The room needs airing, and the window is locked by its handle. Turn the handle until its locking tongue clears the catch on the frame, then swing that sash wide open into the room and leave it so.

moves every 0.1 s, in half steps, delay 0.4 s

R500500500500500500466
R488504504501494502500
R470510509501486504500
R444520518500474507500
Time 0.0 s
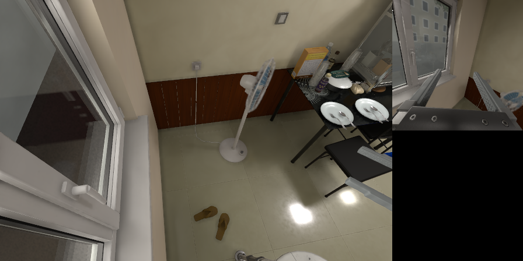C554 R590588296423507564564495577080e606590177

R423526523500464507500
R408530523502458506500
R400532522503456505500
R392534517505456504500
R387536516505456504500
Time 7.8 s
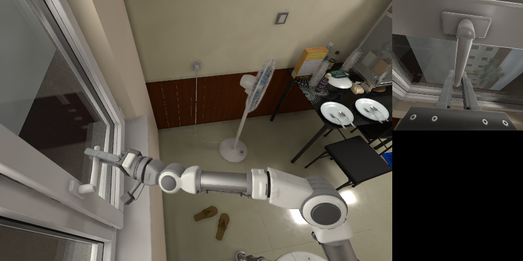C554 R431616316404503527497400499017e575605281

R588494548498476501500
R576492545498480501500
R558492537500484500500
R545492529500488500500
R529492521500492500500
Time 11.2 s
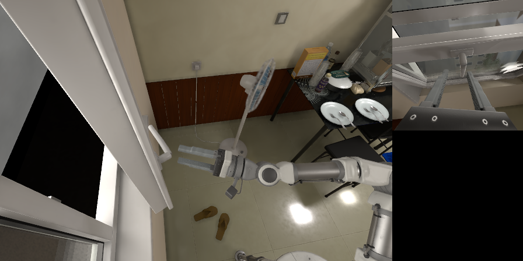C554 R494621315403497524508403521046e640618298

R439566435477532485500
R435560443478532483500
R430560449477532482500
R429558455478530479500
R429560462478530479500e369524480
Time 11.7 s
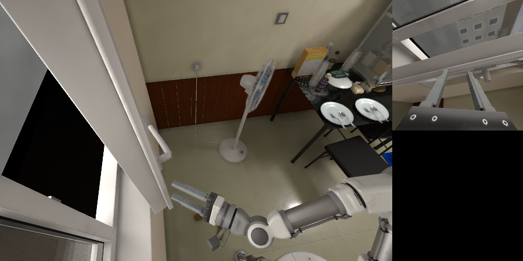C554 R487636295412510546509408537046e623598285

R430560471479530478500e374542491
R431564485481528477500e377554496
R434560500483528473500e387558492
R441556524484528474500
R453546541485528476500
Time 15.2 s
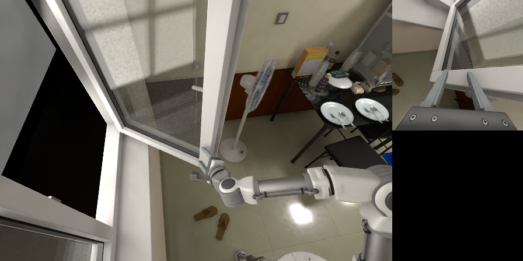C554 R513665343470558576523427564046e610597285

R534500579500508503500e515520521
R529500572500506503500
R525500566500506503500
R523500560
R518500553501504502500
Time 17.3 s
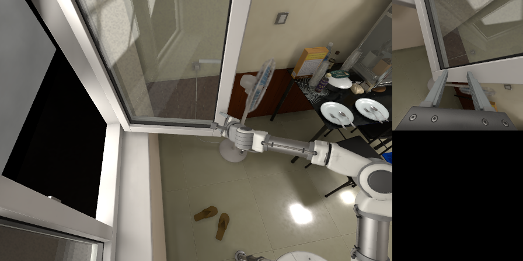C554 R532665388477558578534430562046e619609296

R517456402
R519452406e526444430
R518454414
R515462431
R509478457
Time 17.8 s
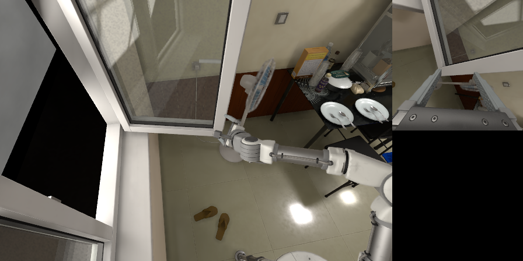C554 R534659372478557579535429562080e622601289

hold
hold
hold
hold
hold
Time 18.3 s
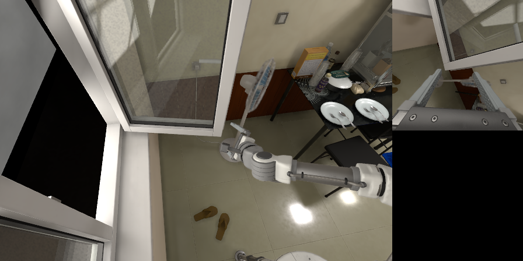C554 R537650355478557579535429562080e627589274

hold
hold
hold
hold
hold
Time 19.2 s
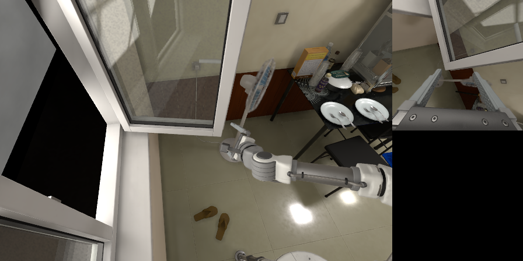C554 R537650356478558578535430562080e627589273

done
